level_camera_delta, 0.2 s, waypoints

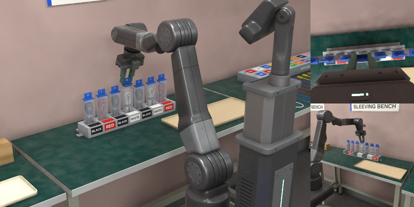R -127 554 1771, -21 94 26, 77 0 64, 31. Base. Camera 739, 0 35 94, 100 1 0

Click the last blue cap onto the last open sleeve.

R499508501500499500492
